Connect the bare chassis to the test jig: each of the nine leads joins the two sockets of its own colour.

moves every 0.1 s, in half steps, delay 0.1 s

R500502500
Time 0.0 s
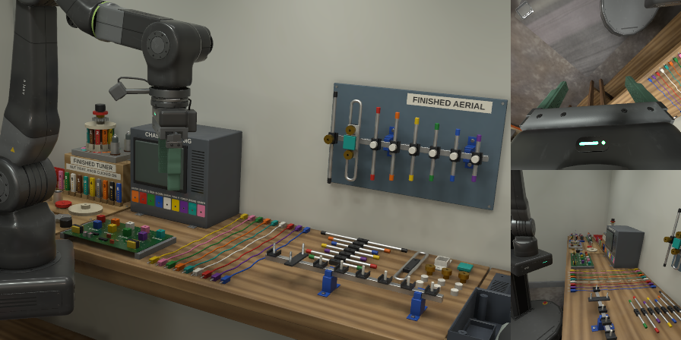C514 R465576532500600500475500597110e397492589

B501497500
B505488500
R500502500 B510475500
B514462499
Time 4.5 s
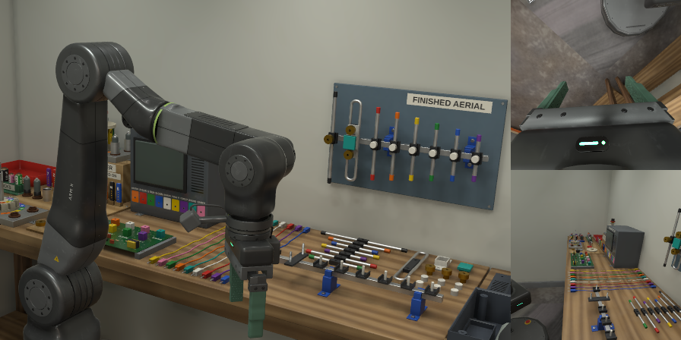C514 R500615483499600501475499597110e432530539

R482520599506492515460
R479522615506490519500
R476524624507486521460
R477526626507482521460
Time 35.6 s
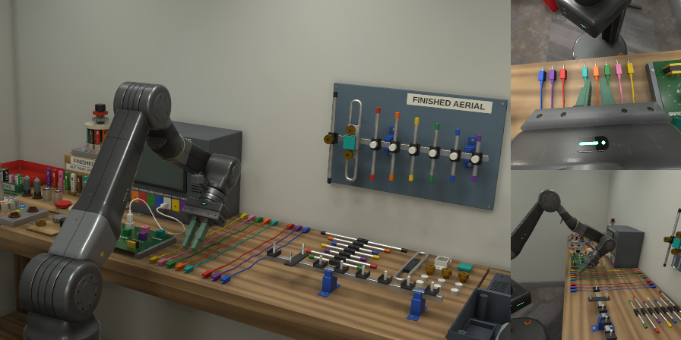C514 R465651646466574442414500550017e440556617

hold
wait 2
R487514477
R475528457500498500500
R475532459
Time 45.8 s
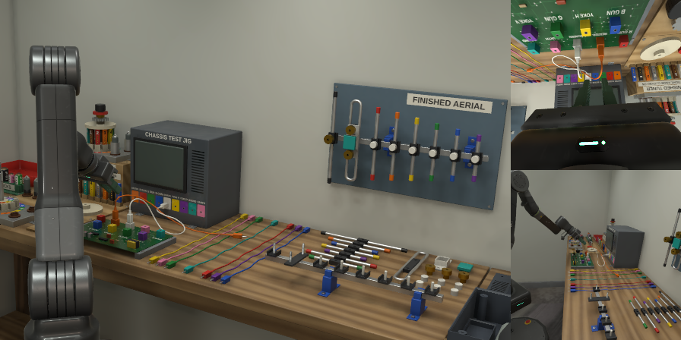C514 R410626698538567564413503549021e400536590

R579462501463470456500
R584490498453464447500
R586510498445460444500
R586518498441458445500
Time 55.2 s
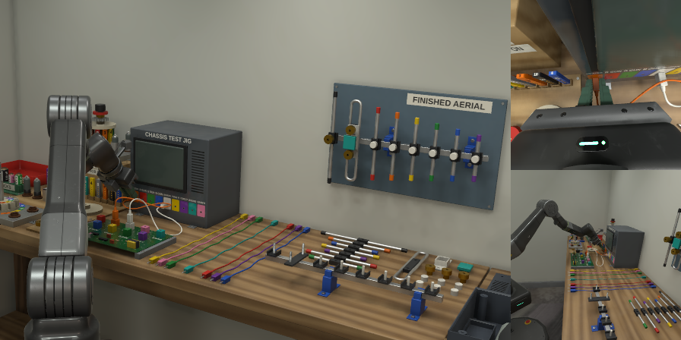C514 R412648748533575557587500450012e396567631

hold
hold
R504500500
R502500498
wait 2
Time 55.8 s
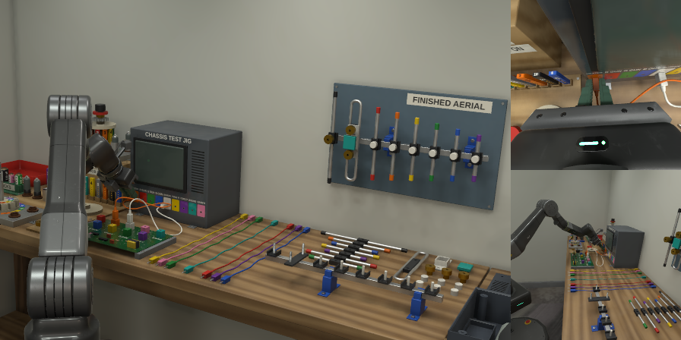C514 R412648748533575557587500450012e396567631

R502500498500500500510
R502500498500500500509
hold
hold
R495488489
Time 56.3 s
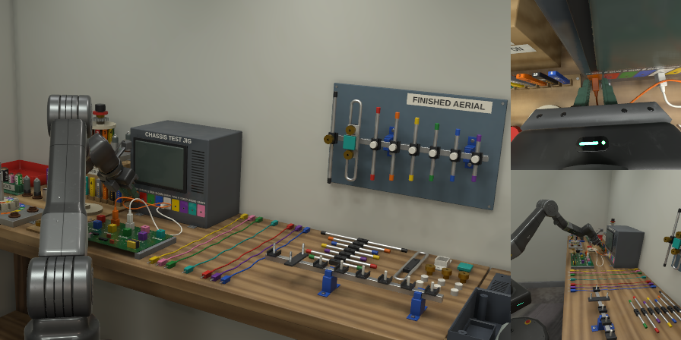C514 R412648747533575557587500450021e396566631

R489462473
R492428463
R503402461500502500500
R517394456501512508500
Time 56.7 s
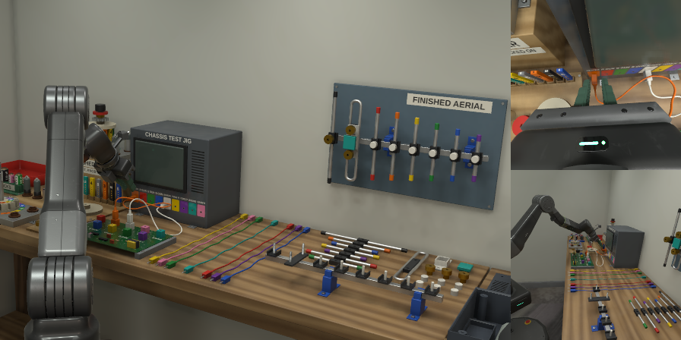C514 R411637742533575557587500450021e396561625

R529404442500532520500
R536430431500552532500
R538464427499566540500
R538490427499576542500
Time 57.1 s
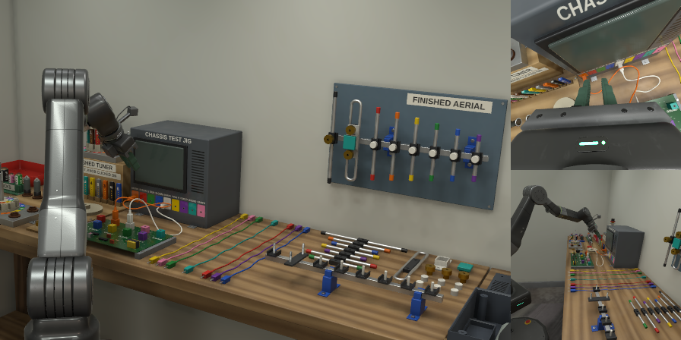C514 R418618727534582546563517424021e400548612

R536502429499580542500
R532508430497582539500
R532512430494582535500
R532514432494584531500
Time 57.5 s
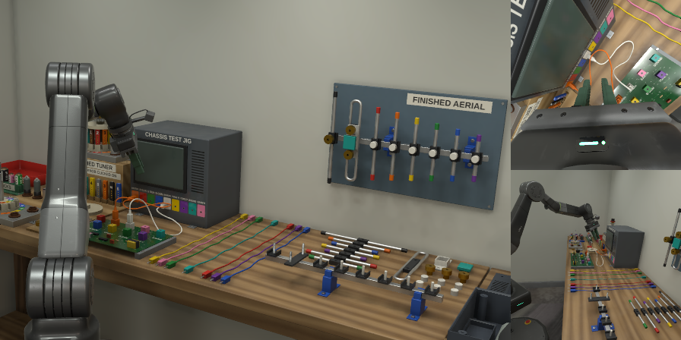C514 R425619713530592525503525403021e404546608

R532512432493584529500
R530510432491584525500
R530510430487584524500
R528510432484584520500
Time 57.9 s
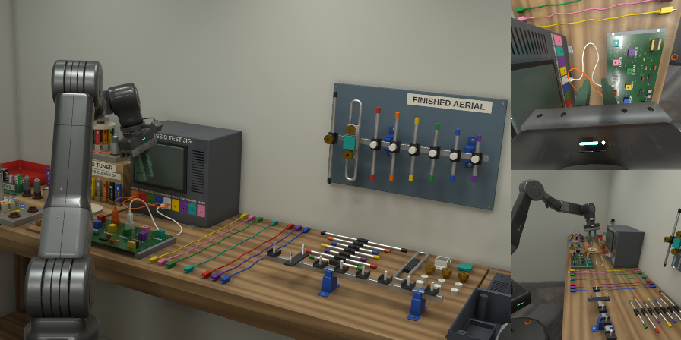C514 R430621700522597506448517416021e407545607

R530508432482584516500
R528508432479582513500
R528508432477582511500
R526508432475582509500
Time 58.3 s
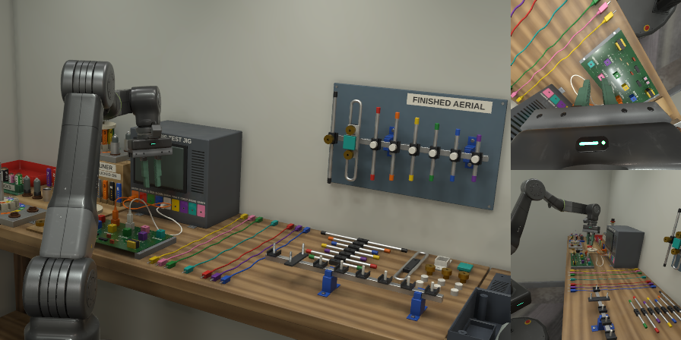C514 R437622684504598481405498469021e414545607

R526508432471580508500
R526514432466576504500
R526520432462572503500
R524538435458562503500
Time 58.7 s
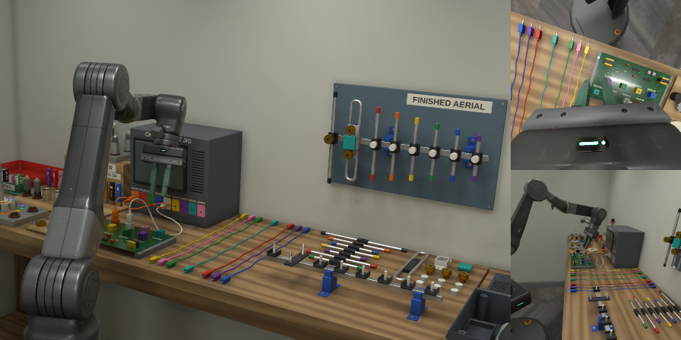C514 R442625671487592464402494520021e420545608

R525566437456548505500
R522588447463530508500
R516596462473514509500
R507586477485504508500
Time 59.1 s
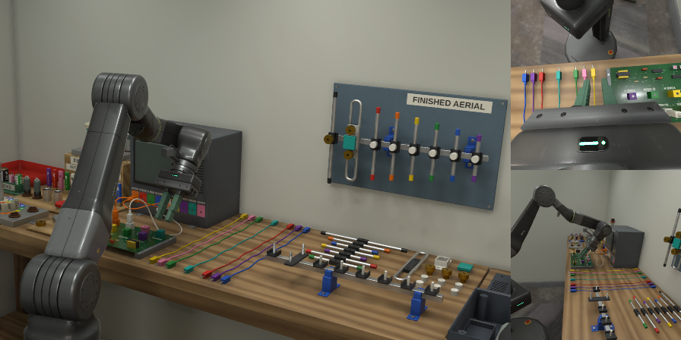C514 R447642658468576444414500551021e430554617

R503562488
R501534494498498500500
R500516498500498500500
hold
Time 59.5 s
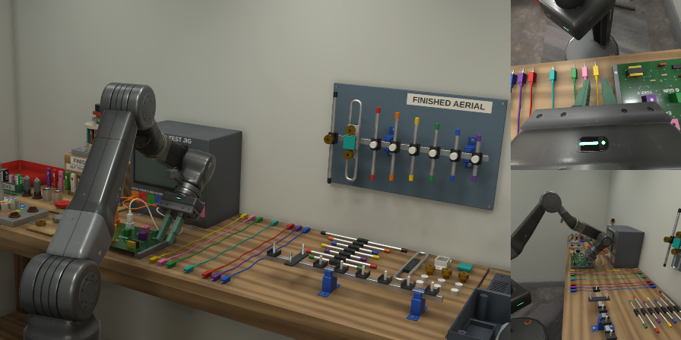C514 R447651657466574442414500550021e432558621

hold
hold
hold
R485514476
R472526455500498500500
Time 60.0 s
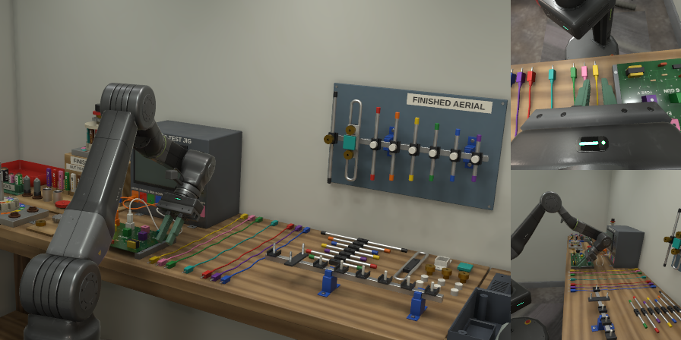C514 R447651657466574442414500550021e431558621

R473532457
R485530474
R492522487
R497512492
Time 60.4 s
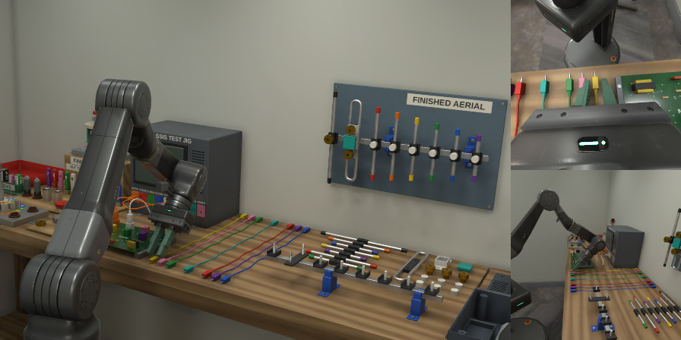C514 R442657649467574442413500550021e429555619

hold
R500502498502500500479
hold
R500502498500500500500
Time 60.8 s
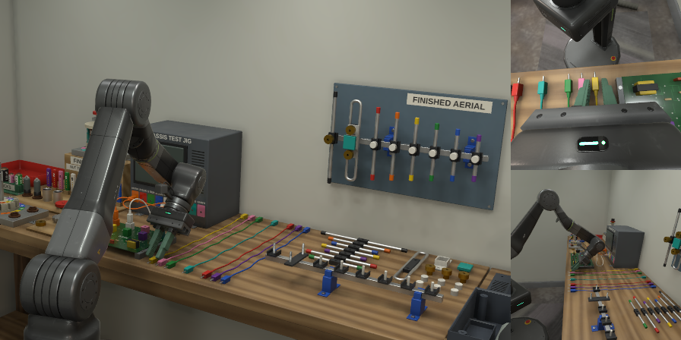C514 R442658648467574442413500549012e429555619

hold
hold
hold
R497470492502500498500
R494436487505500495500
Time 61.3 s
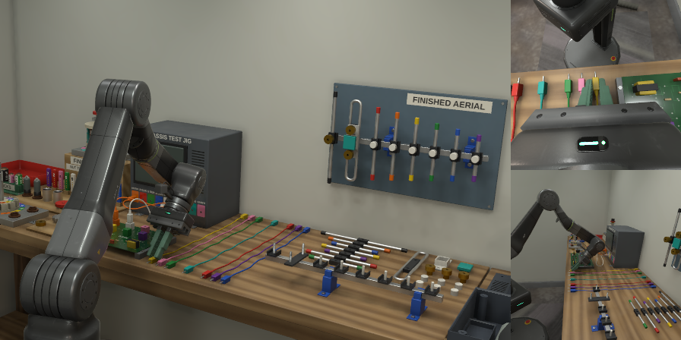C514 R442656648467575442413500550012e429554618

R489404479515498488500
R487388475522498483500
R487378473528498481500
R487378473530498480500
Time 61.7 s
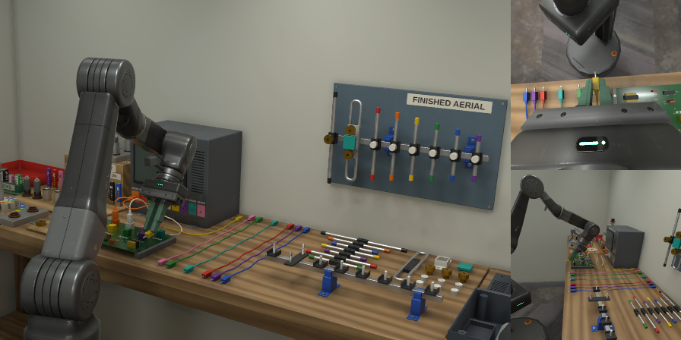C514 R440636644475584452413502549012e423542602

R487378475534500480500
R485382480536500480500
R481398494539502469500
R477422511537504459500
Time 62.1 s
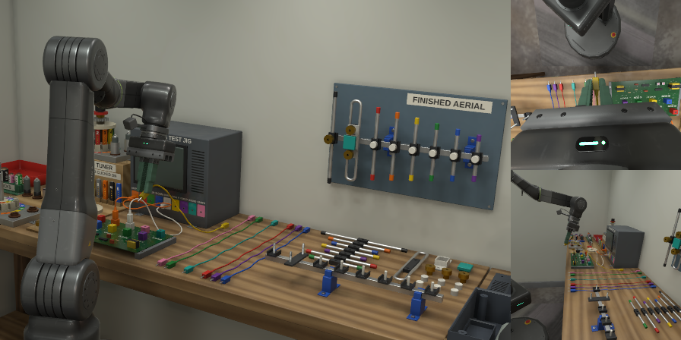C514 R436607640494598479414505550012e414529566

R474466533537504451500
R470508554534506448500
R466540571536504447500
R463556581540500449500
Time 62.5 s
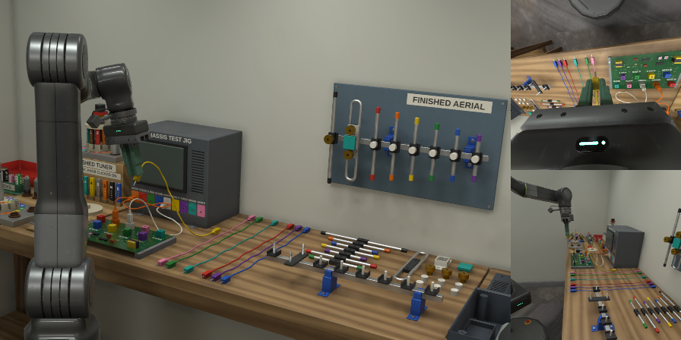C514 R430606650531595504421523557012e410528559

R458568590545492456500
R453572596550486464500
R446576601552482478500
R439578600550478494500
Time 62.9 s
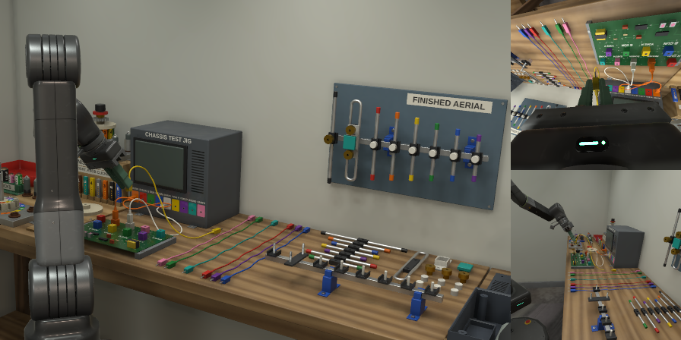C514 R419620671553576538423524560012e404530571

R439580596541476509500
R444580585534478518500
R463572559520484516500
R481562530509490511500
